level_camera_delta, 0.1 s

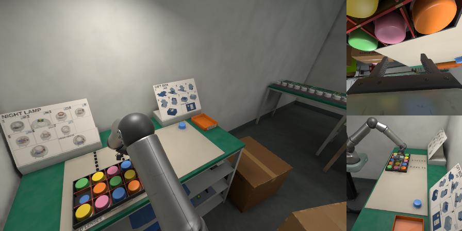R -133 627 555, 68 72 14, -20 1 98, 80. Base. Camera 709, 0 52 86, 100 0 0

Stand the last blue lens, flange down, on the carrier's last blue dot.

R523500547500485500500 B500500500
